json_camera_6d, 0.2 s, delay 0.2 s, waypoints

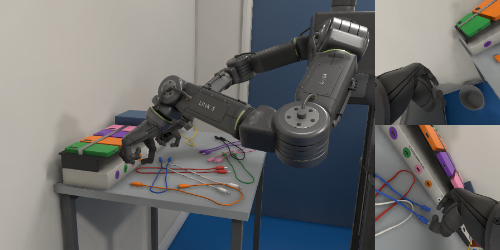R -67 76 1270, 0 87 48, -97 -12 21, 6, tips 14 26 91, 15 53 92, 6 37 62, -8 34 55, -18 33 50. L -120 97 864, -1 97 24, 100 0 2, 6, tips 14 -25 90, 15 -51 91, 5 -36 61, -8 -34 55, -18 -33 49. Base. Camera 1255, 1 -97 -24
{"right": {"position": [-0.067, 0.076, 1.270], "rotation": [-0.243, 0.470, -0.848, -0.970, -0.117, 0.213], "gripper": 0.006, "thumb": [0.014, 0.026, 0.091], "index": [0.015, 0.053, 0.092], "middle": [0.006, 0.037, 0.062], "ring": [-0.008, 0.034, 0.055], "little": [-0.018, 0.033, 0.050]}, "left": {"position": [-0.120, 0.097, 0.864], "rotation": [-0.023, -0.242, 0.970, 1.000, -0.001, 0.024], "gripper": 0.006, "thumb": [0.014, -0.025, 0.090], "index": [0.015, -0.051, 0.091], "middle": [0.005, -0.036, 0.061], "ring": [-0.008, -0.034, 0.055], "little": [-0.018, -0.033, 0.049]}, "base": [0.000, 0.000, 0.000]}

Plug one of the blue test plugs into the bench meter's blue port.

{"right": {"position": [-0.066, 0.094, 1.282], "rotation": [-0.109, 0.703, -0.703, -0.994, -0.066, 0.089], "gripper": 0.007, "thumb": [0.015, 0.026, 0.090], "index": [0.015, 0.053, 0.092], "middle": [0.005, 0.037, 0.061], "ring": [-0.009, 0.034, 0.054], "little": [-0.018, 0.033, 0.049]}, "left": {"position": [-0.120, 0.097, 0.864], "rotation": [-0.023, -0.243, 0.970, 1.000, -0.001, 0.024], "gripper": 0.006, "thumb": [0.014, -0.026, 0.090], "index": [0.015, -0.052, 0.091], "middle": [0.005, -0.036, 0.063], "ring": [-0.008, -0.034, 0.056], "little": [-0.017, -0.033, 0.051]}, "base": [0.000, 0.000, 0.000]}
